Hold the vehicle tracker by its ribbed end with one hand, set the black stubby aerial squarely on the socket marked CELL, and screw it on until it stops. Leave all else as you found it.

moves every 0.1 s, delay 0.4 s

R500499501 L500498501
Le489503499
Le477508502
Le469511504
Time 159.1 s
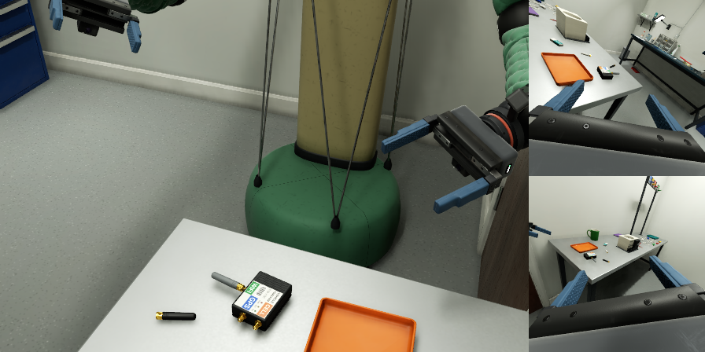C536 R436582451529511405415457469110e437613623 L549609398411521460457482588110e642608537

Le466511504
Le464510504
Le464508503
Le470506501
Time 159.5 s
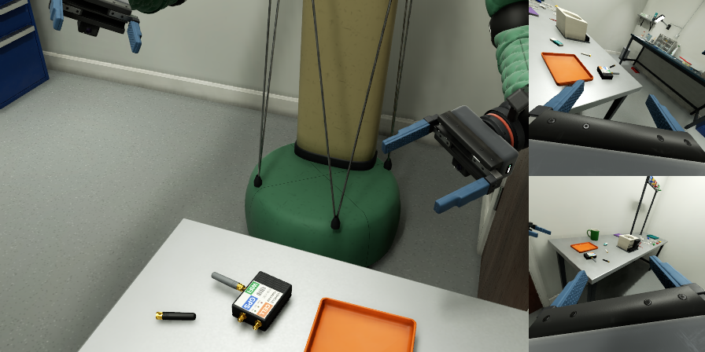C536 R436582451529511405415457469110e437613623 L549609398411521460457482588110e635611539

hold
hold
hold
R501499501 L501500501
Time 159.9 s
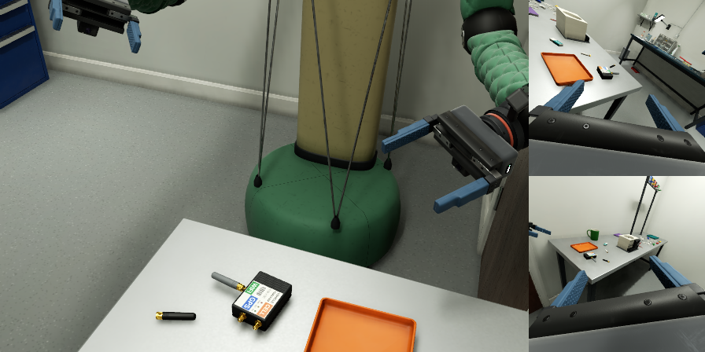C536 R436582451529511405415457469110e437613623 L549609398411521460457482588110e625614542

R500505501e499507496 L501506501e497506497
R500514501e499516496 L500514501e497515496
R500522501e499522497 L499522501e498521497
R500526501e500522498 L500525501e498521497
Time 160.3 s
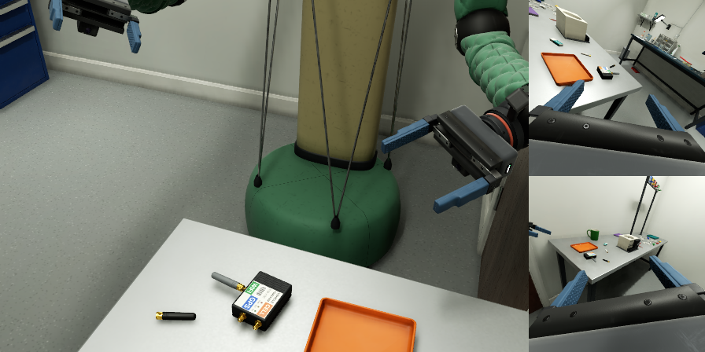C536 R436582451529511405415457469110e437613623 L549609398411521460457482588110e621615542

R500524501e500521498 L501524501e497521497
R501522501e500521497 L501522501e497521497
R500519501e499521496 L500519501e498520496
R500519501e499521496 L500518501e499520496
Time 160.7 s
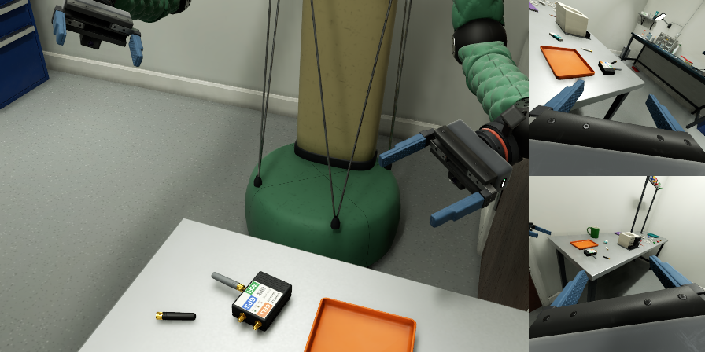C536 R436591451529511405415457469110e437621623 L548618398411521460457482588110e621623543

R500513501e499520494 L500512501e499519495
Re499513494 L500505501e499512495
hold
hold
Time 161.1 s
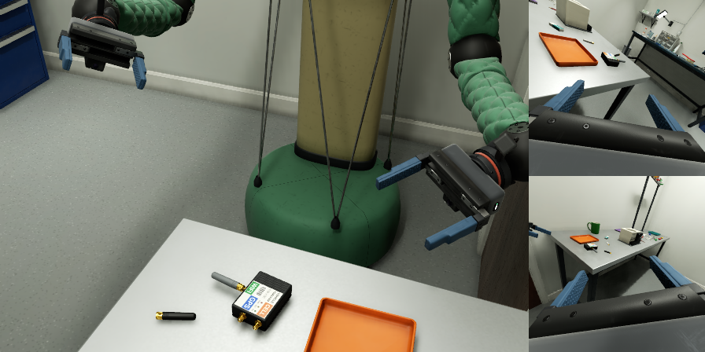C536 R436599451529511405415457469110e437627623 L549627398411521460457482588110e621630543

hold
hold
R503498498499497504500
R508496495497494510462
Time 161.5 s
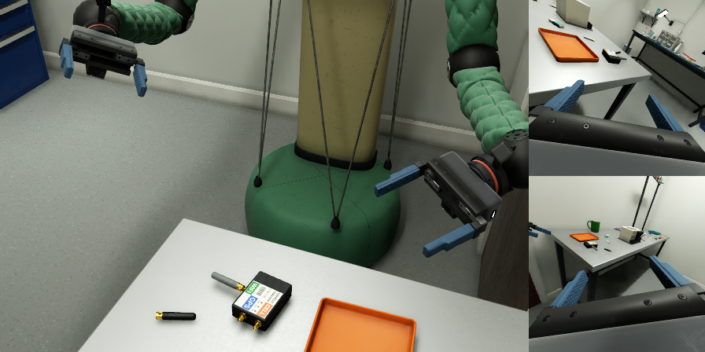C536 R436602451529511405415457469110e437633623 L549629398411521460457482588110e621635542

R514493490494488518500
R522491486492483526500
R525491482490478533500e457474466
R529492480487475537500
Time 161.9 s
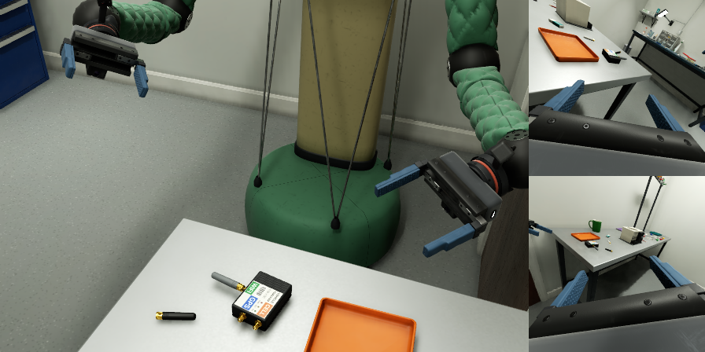C536 R437601450532511406420451467110e433631622 L549629398411521460457482588110e621635542

R528495479485474538500
R528497479484474539500
R527499479483474538500
R526500479482473537500
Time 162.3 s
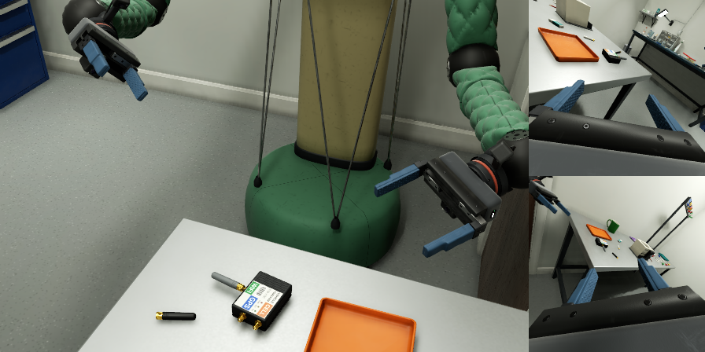C536 R447599443552517416460419458072e417622611 L548629398411521460457482588110e621635542

R524501480481473536500
R522502481481473535500
R521501481481474535500
R521501481481474535500
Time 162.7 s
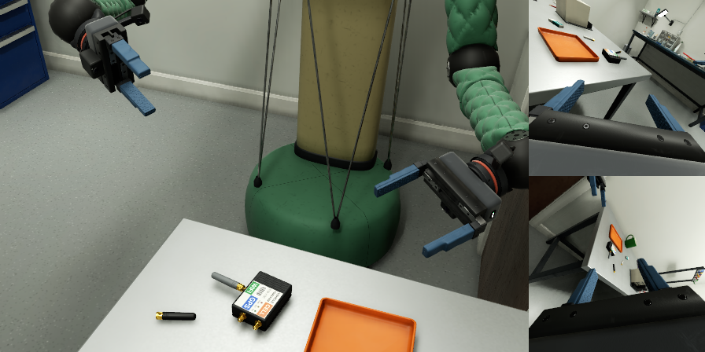C536 R458599433567532433523405478072e408611592 L549629398411521460456482588110e621635543

R520502481481473535500
R519501481481472534500
R518501480481472535500
R517501480481472535500
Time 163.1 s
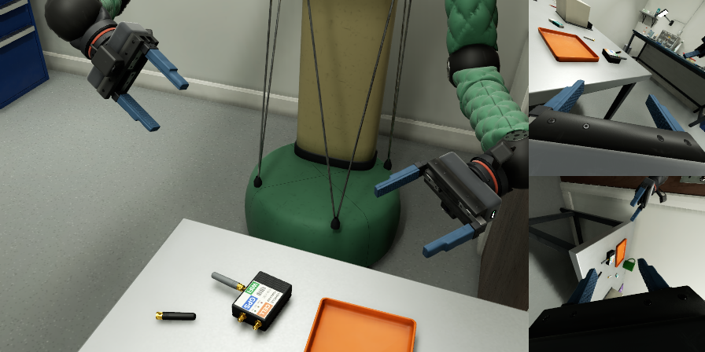C536 R466600426570548446563424514072e406604578 L549629398411521460456482588110e621635543

R516501481482472534500
R516501481483471534500
R515501481484472534500
R513501481485473534500
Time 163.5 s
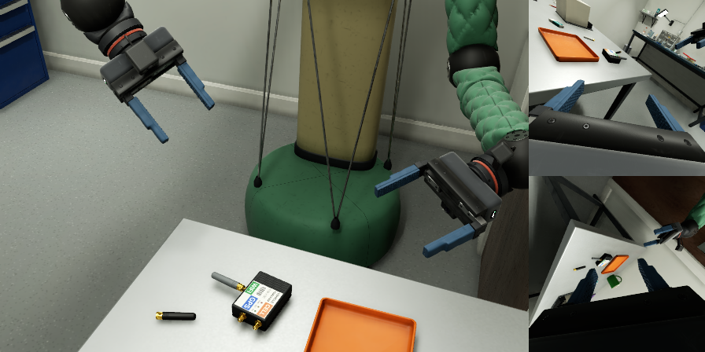C536 R474602417560568457576470558072e405592561 L549629398411521460457482588110e621635543

R513504481486474533500
R512506482488475532500
R512508482489476533500
R511508482490477532500
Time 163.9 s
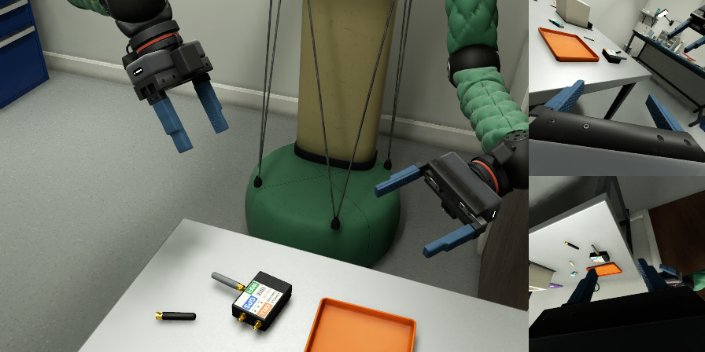C536 R480603408540582459547520586072e406580546 L549629398411521460457482588110e621635543

R511509483491479531500
R510508484493480530500
R510507485494482529500
R509507486495484527500
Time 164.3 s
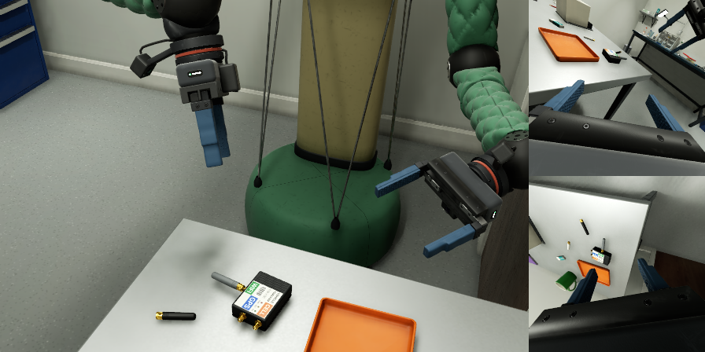C536 R486607399511588454492547588072e412566531 L549629398411521460457482588110e621635543

R508507487496486526500e523483477
R507506487497487525500e525483477
R509506487497487525500
R511508486497487525500
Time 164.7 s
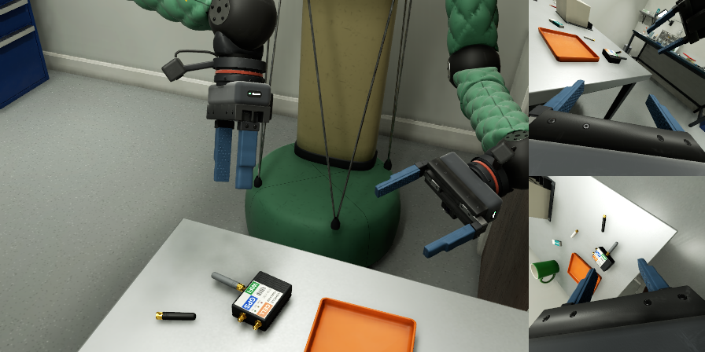C536 R490611393491584447455544578072e417560523 L549629398411521460457482588110e621635543

R513510483497489523500
R517513479497490521500
R518514479498492517500
R518513480499495513500
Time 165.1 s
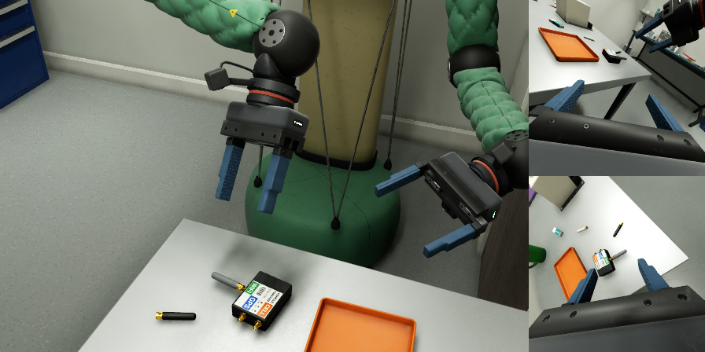C536 R494614386472575440427525564072e426553515 L549629398411521460457482588110e621635543

R513509486499497507500
R509505492499499503500
R503502497 L499498501
R502500499500500500500
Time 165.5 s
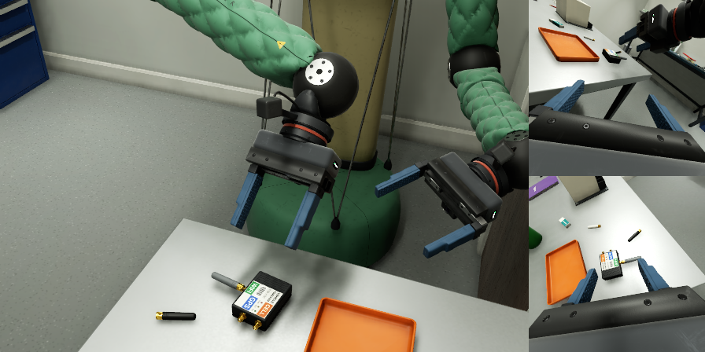C536 R500621377461564433415504553072e440551507 L549629398411521460457482588110e621635543

hold
R501499501
hold
hold
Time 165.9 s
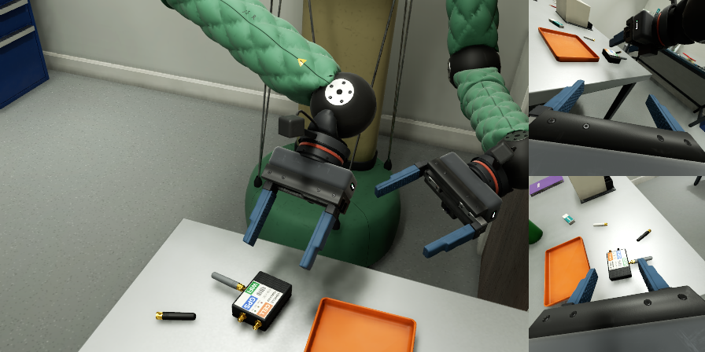C536 R504623373459561433415500552072e449552504 L549629398411521460457482588110e621635543

hold
hold
R499497502
R498496503
L500498501
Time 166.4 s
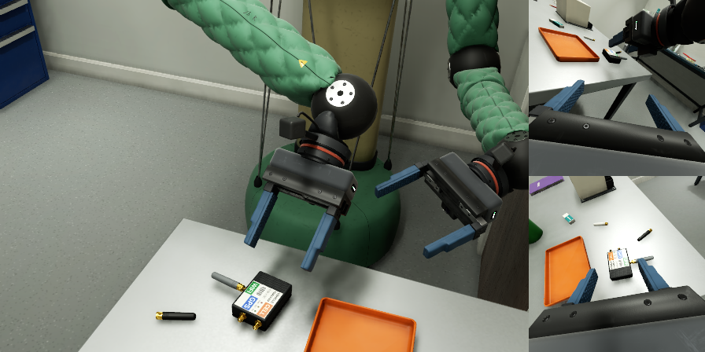C536 R504624373459561433415500552072e449552504 L549629397411521460457482588110e621635543

hold
hold
hold
R499503501500500500496
R499509500
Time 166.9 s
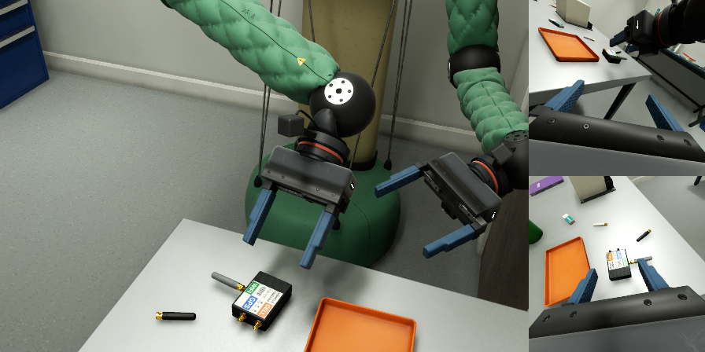C536 R504623374459561433415500552072e449552504 L549629397411521460457482588110e621635543

R498517498
R497522497500499499500
R498522497
R497517498
R499510500
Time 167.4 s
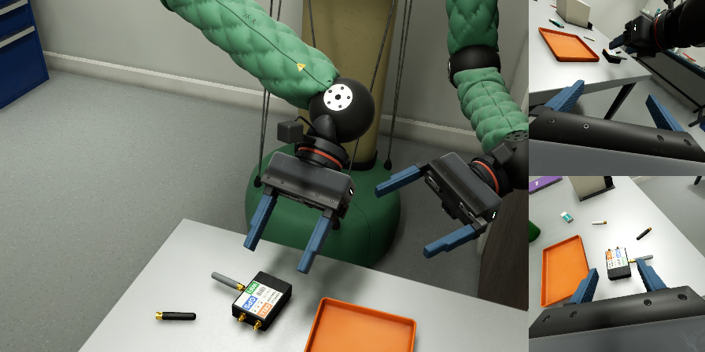C536 R504626373459561433415500552068e449553505 L549629397411521460457482588110e621635543

R498505501500500500460
R500501501500500500460
R499499501500500500460
hold
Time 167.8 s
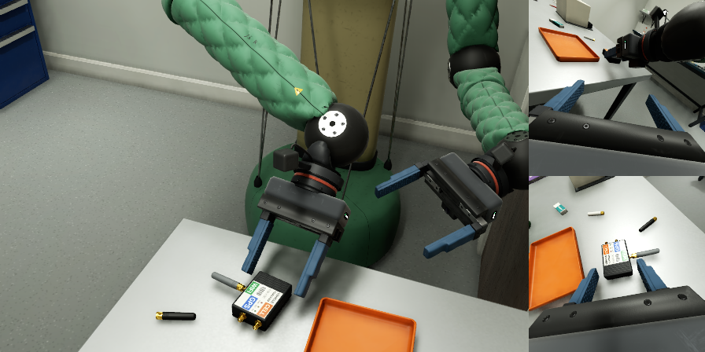C536 R502635371460562432414500551068e454558505 L549629397411521460457482588110e621635543

hold
hold
R500498501499500500460
R500498501499500500490
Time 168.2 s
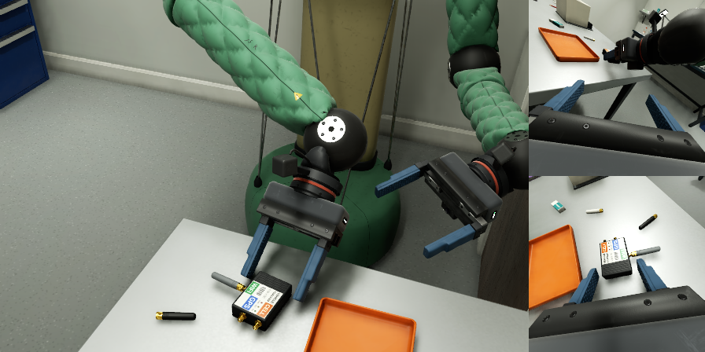C536 R502636371460562433414500551068e454558505 L549629397411521460457482588110e621635543

R500498502500500500490
R499498502500500500490
hold
hold
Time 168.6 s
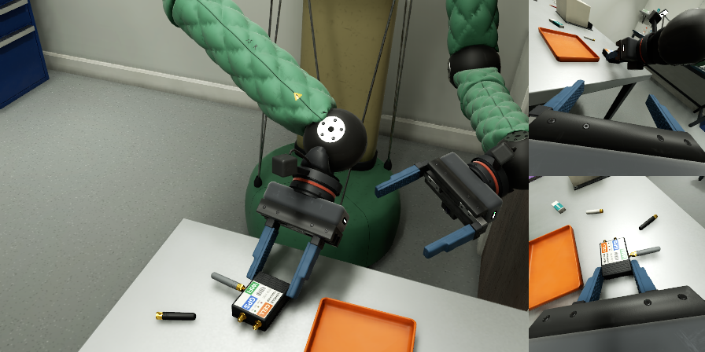C536 R503636371460562432414500551049e454558505 L549629397411521460457482588110e621635543

hold
hold
R500498501
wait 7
R500493501
R500488501e505494497
R499479502500499500500
R498472502500498501500
R494469502499493502500
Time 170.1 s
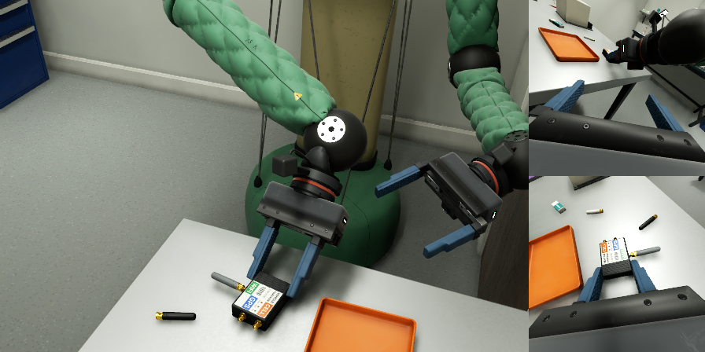C536 R503636371460562432414500551049e454558505 L549629397411521460457482588110e621635543

R490470503497488504500
R483475504496481505500
R480481506496476507500 L498497501
R477485507495473508500 L496493500500500499500
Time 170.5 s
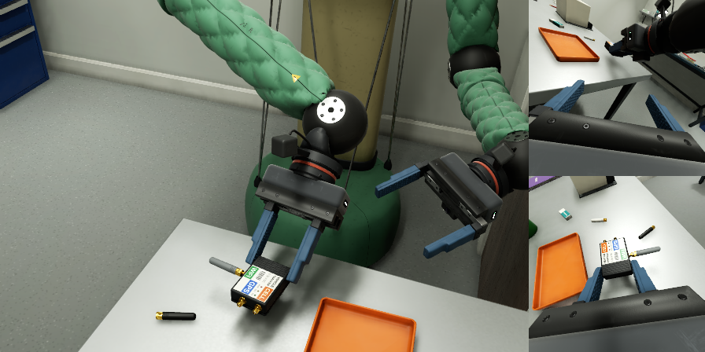C536 R502627371461561431413500549049e450554505 L549629397411521460457482588110e621635543

R478487508495472508500 L491487497500501498460
R478488508495471508500 L484479492499503497460
R478487508495471508500 L475472488499504495460
R477488509494470509500 L463469483499506493460
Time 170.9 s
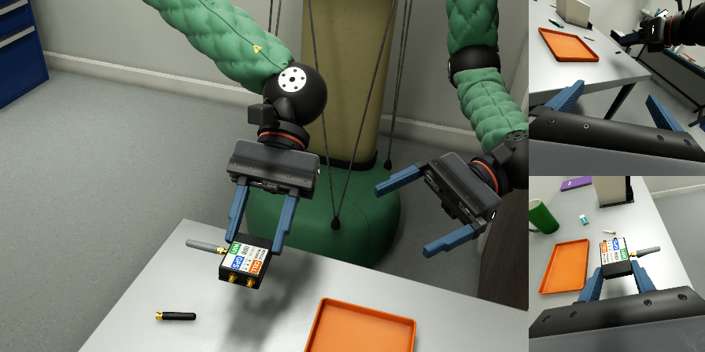C536 R495618373481554418402492518049e428545510 L548629397411522460457482588110e621635542

R477487510494471508500 L455472480499507491466
R477489511495471508500 L448480476499508490500
R478487511495471508500 L445489474499509490500
R478488512495470509500 L444493473499509489500
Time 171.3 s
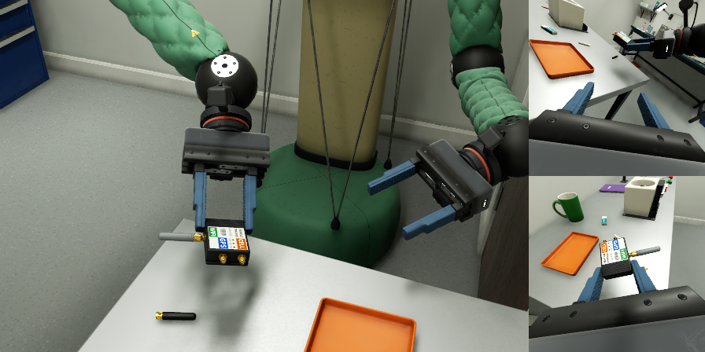C536 R487614376506547412403482484049e415539517 L540620393410526464459485590070e620633535

R477488513495470509500 L443494473499509489500
R477488513495471508500 L445496474499508489500
R476488513495472508500 L444499473499509489500
R478489512495474508500 L448506475498509488500
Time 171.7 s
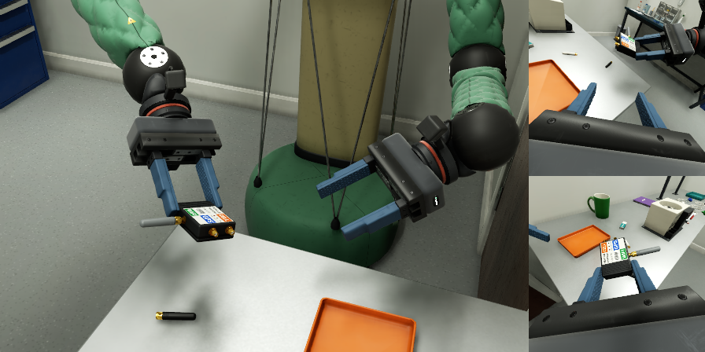C536 R478610380536543417420468449049e402531524 L518614383411538475470491595064e613625515

R481490511496477507500 L450512476498508489500
R487493508497484504500 L460518481499506491500
R492495506498490502500 L469517485499505493500
R498497504499495501500 L480514491499503495500
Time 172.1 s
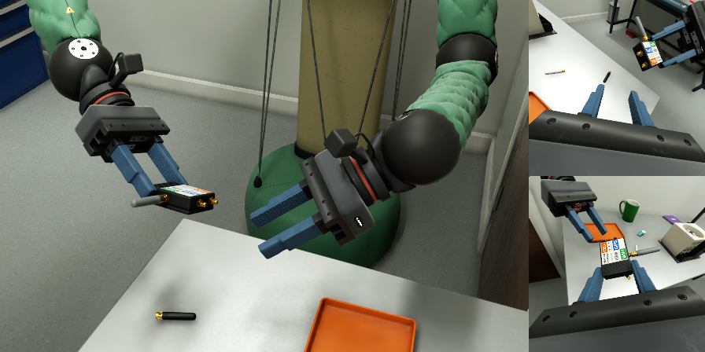C536 R469606385561544434451456425049e395527529 L495614371415551486481496598044e598611495

L488508495
L495504498500500499500
hold
L500498500
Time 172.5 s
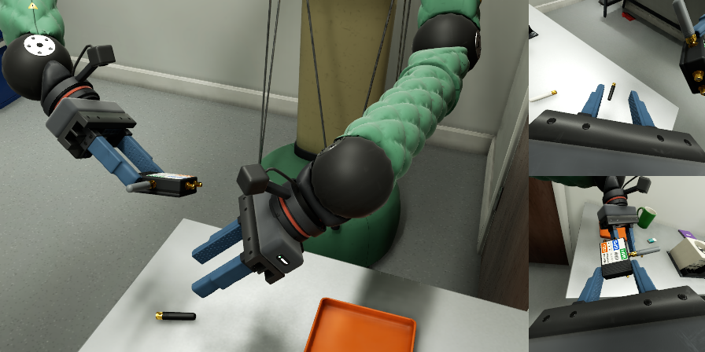C536 R463604388571546447471450418049e394527530 L479622363421561492490500600044e582596481

R500498500
hold
hold
hold
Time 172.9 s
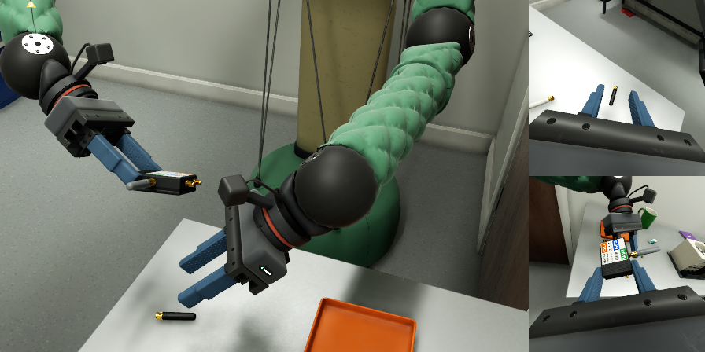C536 R463604388571546447471450418049e394527531 L476624362422562493491500600044e578593479

hold
R502498501
R503498501 L503496502
R503498500
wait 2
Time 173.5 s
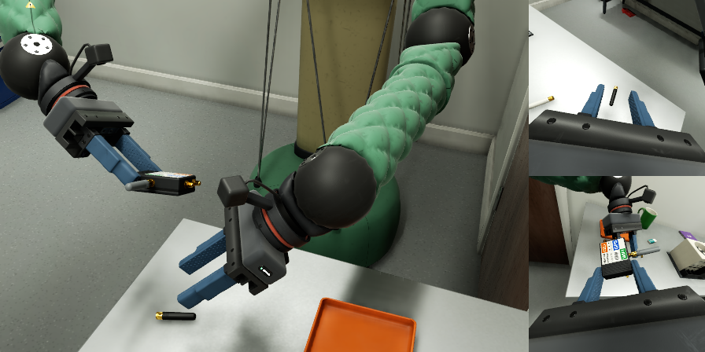C536 R463604387571546447471450418049e394527530 L476624362422562493491500600044e578593479

hold
L500503501500500500483
L499509500
L497516500500499501500
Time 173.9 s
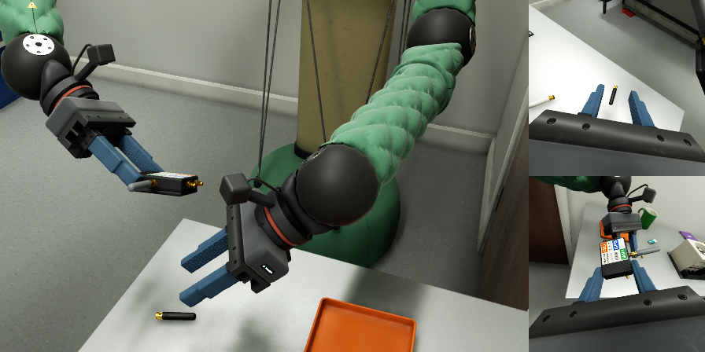C536 R464604387571546447471450418049e394527530 L477623362422562493491500600044e578593480

L496521501
L496521502500499500500
L497515501
L499509501
L500504501
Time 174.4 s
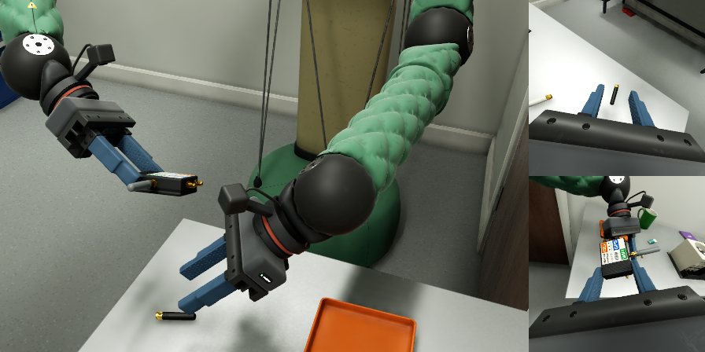C536 R464604387571546447471450418049e394527530 L476627361422562492490500600044e577593480

hold
L501499501
hold
hold
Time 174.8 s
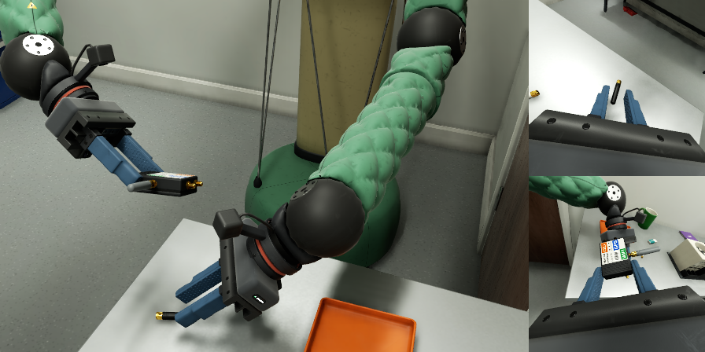C536 R464604387571546447471450418049e394527530 L474635362422562492490500599027e574593480

hold
L502499501
L502500501
L502501501500499500500
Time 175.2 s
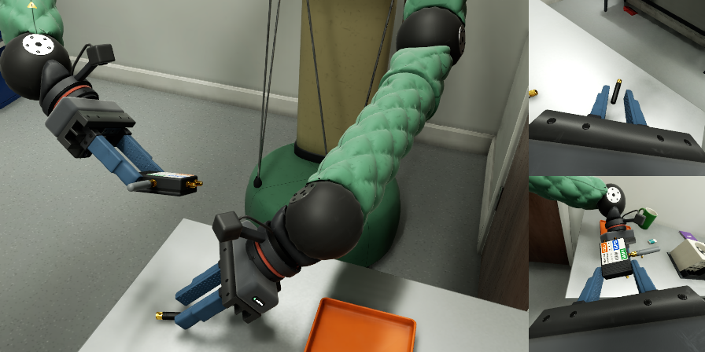C536 R464604387571546447471450418049e394527530 L474636362422562492490500599027e574593480

L501501501
L501501501
L501497502
hold
hold
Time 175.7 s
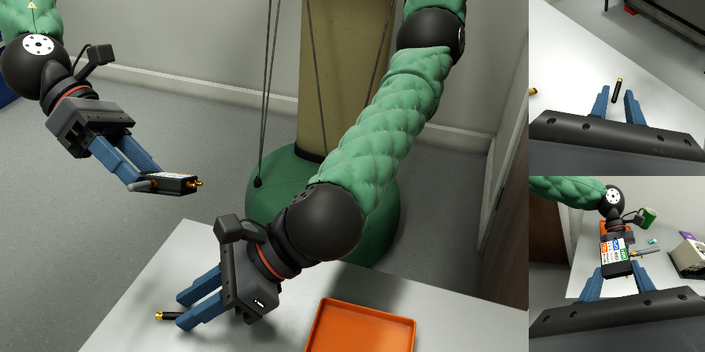C536 R464604387571546447471450418049e394527530 L474637362422562491489500599027e574593481

hold
hold
hold
L501498501500500500473
L501498500
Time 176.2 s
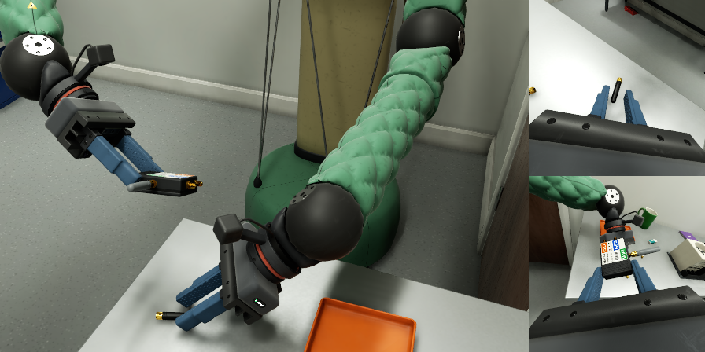C536 R464604387571546447471450418049e394527530 L474637362422562491489500599027e574594481

R501498501
hold
hold
hold
L501493501
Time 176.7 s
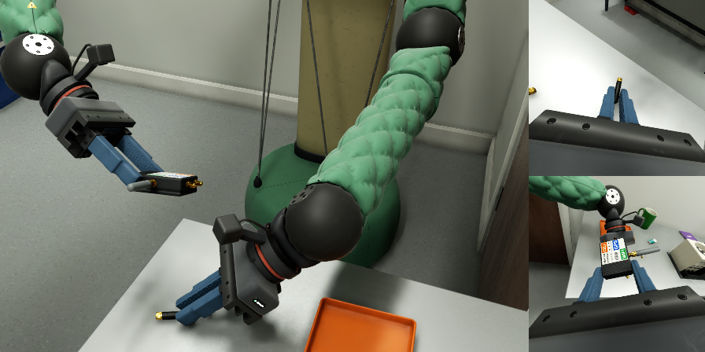C536 R464604387571546447471450418049e394527530 L474637361422562491489500599008e574593481

L502488501
L503479502
L505471503500501500500
L511463508501505499500
L518460514503508498500
L528460521505512497500
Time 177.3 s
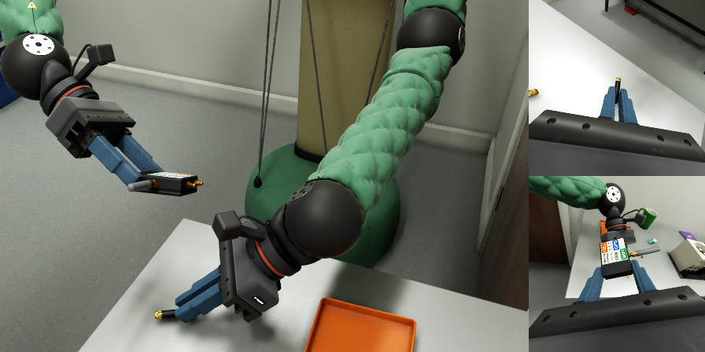C536 R464604387571546447471450418049e394527530 L474634362422562491489500599008e575594481

L535462527507516496500
R501498501 L539463530508518495500
L537465530508517495500
L527472526507514496500e510484486
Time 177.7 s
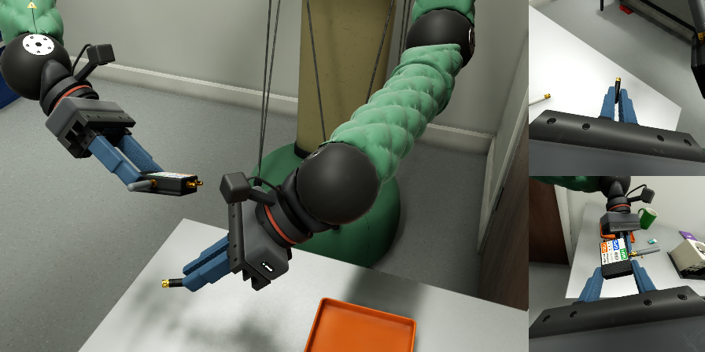C536 R464604387571546447471450418049e394527530 L478622365423563497494498600008e579594480

L515479521505511497500
L502488515503507498500
L493494510502504499500
L490498506
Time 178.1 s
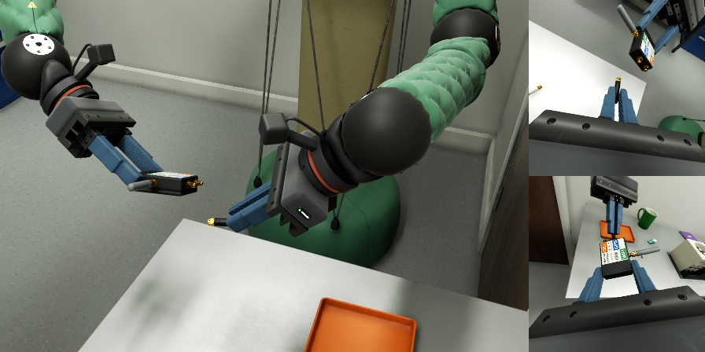C536 R464604387571546447471450418049e394527530 L492607376429568519516489598008e589592477

L493498504
L496499503
L497499502
L498498502
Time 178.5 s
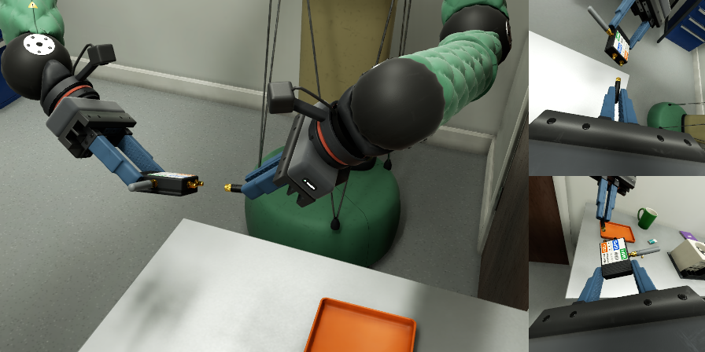C536 R464604387571546447471450418049e394527530 L495602382434569530526483595008e591590475

L498498502
hold
hold
L500498501
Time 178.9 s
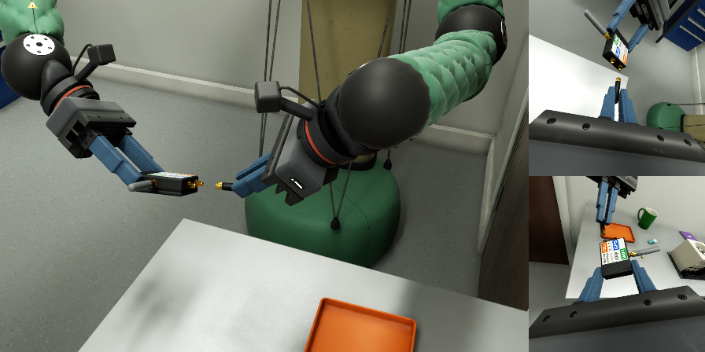C536 R464604387571546447471450418049e394527530 L492602383434569530526483595008e589590475

hold
hold
hold
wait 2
L500498501
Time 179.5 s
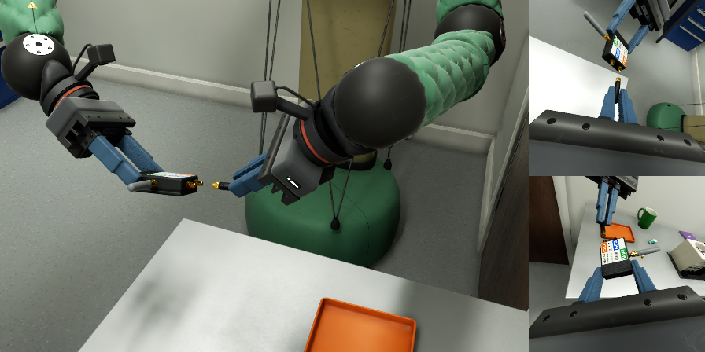C536 R464604387571546447471450418049e394527530 L491602383434569530526483595008e589590475

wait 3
L498498502
L496499502
L494499503
L493498503500501501500
L494498503
L496499502
L498499502
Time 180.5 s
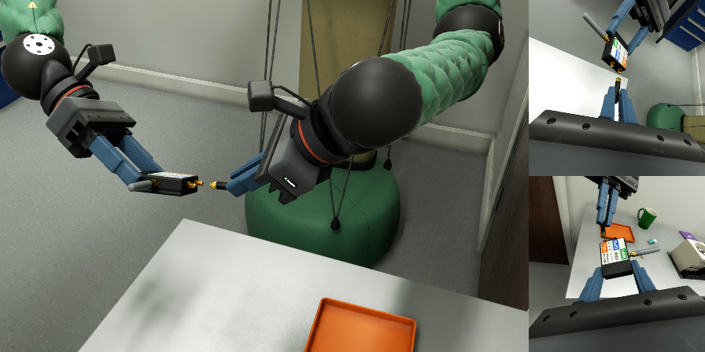C536 R464604387571546447471450418049e394527530 L490602383434569530526483595008e588590475

L498498502
L498498501
hold
L499498502
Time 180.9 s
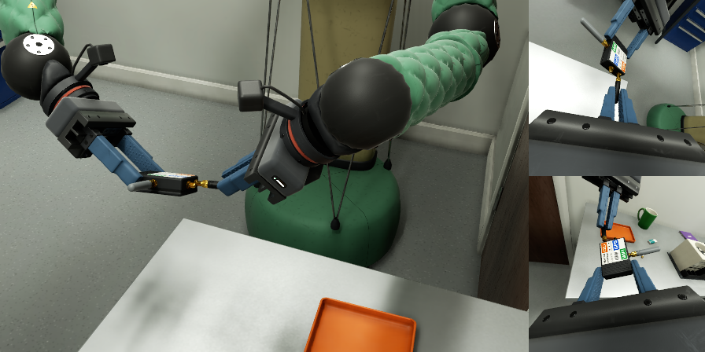C536 R464604387571546447471450418049e394527530 L488603384434568531527483595008e586590476

hold
hold
hold
L499499502497500501500
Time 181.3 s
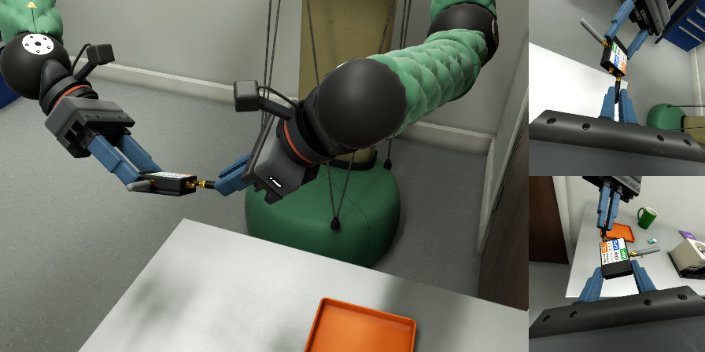C536 R463604387571546447471450418049e394527530 L487603384434568531527483595008e586590475

L499499502493501502500
L499498502489501503500
L499498502486501504500
L500499502485502505500
L500499502485502505500
